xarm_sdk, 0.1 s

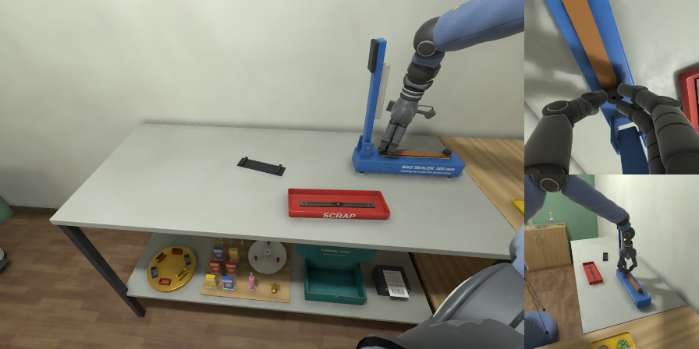R 604 -750 101, 4 4 -100, -58 81 1, 14, tips 0 -18 176, 15 19 178, -15 18 178. Camera 131 -45 591, 69 -32 -65, -42 -91 0
arm.set_servo_cartesian([604.3, -749.9, 100.8, 179.3, 3.1, -144.2])
arm.set_gripper_position(77)
arm.move_thumb(0.0, -18.0, 176.3)
arm.move_index(15.2, 18.5, 177.6)
arm.move_middle(-15.2, 18.0, 177.5)

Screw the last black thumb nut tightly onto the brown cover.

arm.set_servo_cartesian([602.4, -750.0, 100.8, 178.1, 2.1, -170.3])
arm.set_gripper_position(0)
arm.move_thumb(0.0, -7.4, 172.3)
arm.move_index(15.2, 11.3, 174.8)
arm.move_middle(-15.2, 12.4, 175.6)
